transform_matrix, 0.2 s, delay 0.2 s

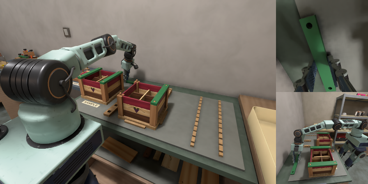R 767 220 40, 17 27 -95, -98 -1 -18, 29. Base. Camera -140 -348 496, 79 40 -48, 45 -90 -1
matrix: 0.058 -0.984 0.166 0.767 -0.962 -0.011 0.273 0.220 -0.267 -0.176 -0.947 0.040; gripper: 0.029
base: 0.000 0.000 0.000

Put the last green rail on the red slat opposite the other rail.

matrix: 0.058 -0.984 0.167 0.767 -0.962 -0.010 0.274 0.220 -0.268 -0.176 -0.947 0.060; gripper: 0.024
